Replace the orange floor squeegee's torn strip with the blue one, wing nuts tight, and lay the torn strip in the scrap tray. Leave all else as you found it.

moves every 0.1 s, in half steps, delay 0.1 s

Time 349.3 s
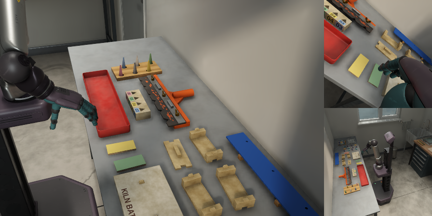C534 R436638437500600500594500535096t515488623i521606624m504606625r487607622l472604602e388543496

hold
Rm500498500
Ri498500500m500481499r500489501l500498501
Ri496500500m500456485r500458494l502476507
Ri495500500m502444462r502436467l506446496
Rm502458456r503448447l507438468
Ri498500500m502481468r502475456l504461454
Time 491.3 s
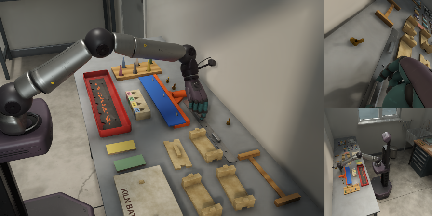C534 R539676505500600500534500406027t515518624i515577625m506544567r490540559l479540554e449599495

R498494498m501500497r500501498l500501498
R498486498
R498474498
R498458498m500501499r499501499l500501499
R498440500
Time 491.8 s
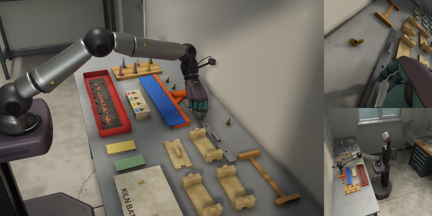C534 R539675505500600500534500406027t515518624i515577625m507544564r490541557l478541552e449598495

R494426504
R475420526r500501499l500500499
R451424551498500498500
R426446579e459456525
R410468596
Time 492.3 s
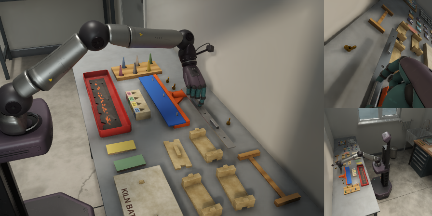C534 R534660511500600500534500406028t515518624i515577625m507545563r490542556l478542551e443591497

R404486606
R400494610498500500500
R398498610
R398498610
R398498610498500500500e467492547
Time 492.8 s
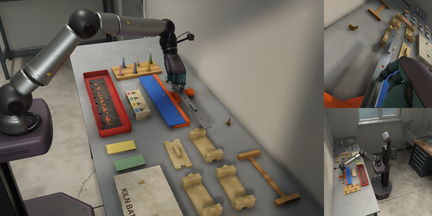C534 R515659533501600499534499406028t515518624i515577625m507545563r490542556l478542551e435585505

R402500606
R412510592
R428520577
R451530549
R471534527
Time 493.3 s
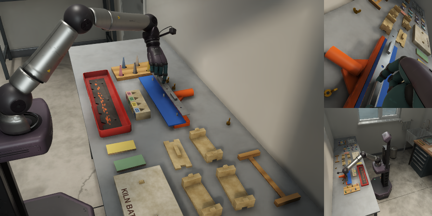C534 R499661550501600498534498406028t515518624i515577625m507545563r490542556l478542551e430585513

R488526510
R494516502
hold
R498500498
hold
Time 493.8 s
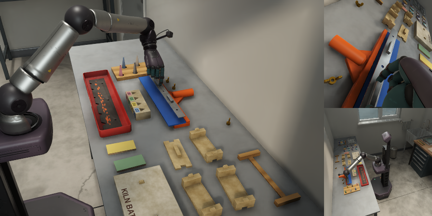C534 R498665552501600498534498406028t515518624i515577625m507545563r490542556l478542551e430586514

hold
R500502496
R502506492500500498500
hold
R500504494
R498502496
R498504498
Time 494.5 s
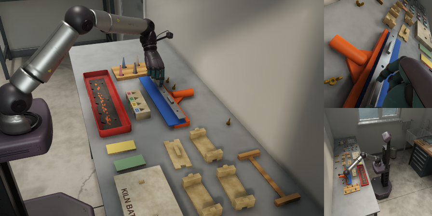C534 R498666551501600499534498406028t515518624i515577625m507545563r490542556l478542551e430586514

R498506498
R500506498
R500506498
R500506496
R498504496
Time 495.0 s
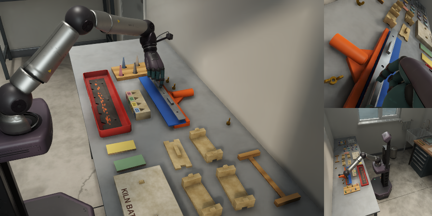C534 R498668551501600499534498406028t515518624i515577625m507545563r490542556l478542551e430587514

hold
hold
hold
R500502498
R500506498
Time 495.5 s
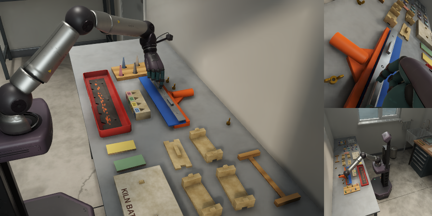C534 R498669551501600499534498406028t515518624i515577625m507545563r490542556l478542551e430587514

R500510498
R498512498t501515498i501485498
R498510498500500500500t500505500i500495500
Rt500499500i500501500
Rt500497500i500503500
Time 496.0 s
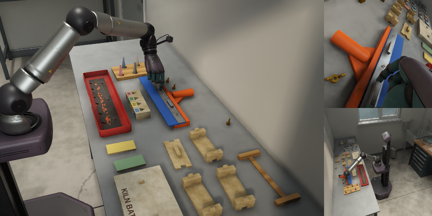C534 R498671551501600499534498406029t515517625i515578626m507545563r490542556l478542551e431587515

Rt500495500i500505500
hold
Rt500496500i500502500
hold
Rt500497500
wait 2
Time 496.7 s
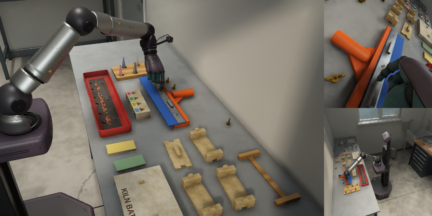C534 R498671551501600499534498406036t515512624i515582626m507545563r490542556l478542551e431588515

R500478500500498500500
R502458506500494500500t500505500i500495500m499499511r500498510l501497509
R508450518500482500500t500512500i500489500
R511456528500470500500i500488500
R517472538500460500500t500511500i500487500e500498498
R521484542500454500500t500510500i500493500
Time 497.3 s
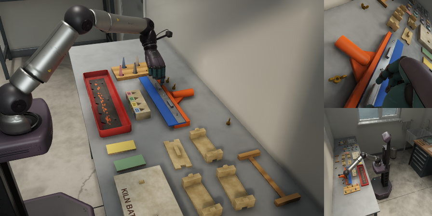C534 R499665554501600499541498409023t515520625i515573626m506543573r490540565l479538559e430586514

R521492544500452500500t500503500i500493500
R523496546500452500500t500504500
R521498548502452500500t500502499i500495499
R521500548502452500500t501508498i501491497m500500498r500500498l500501498
R521504548502454500500t500502500i500500499m500500501r500500501l500501500
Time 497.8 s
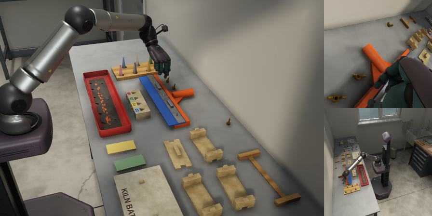C534 R504663564501600499570499428009t515529624i515563625m506543574r490540566l479539560e430587515

R521508544500454500500i500502501m500500501r500500501
R517520536500454500500
R511530526500454500500
R506526514500466500500
hold
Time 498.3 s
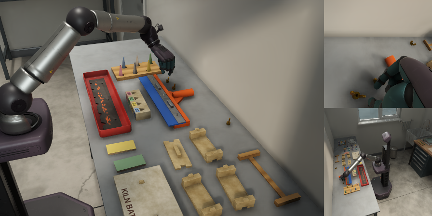C534 R507667572500600499588499453008t515530624i516563626m506543574r490540566l478539560e431587514

hold
hold
R498500498
hold
R498502496
R498512496502494500500
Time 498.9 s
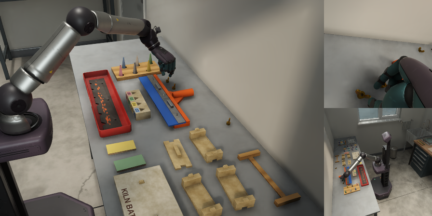C534 R508668572501600499591499458008t515530624i516563626m506543574r490540566l478539560e431587514

R498522494502490502500
R498530494502488502500
R498532494502490500500
R498530496
R500524496
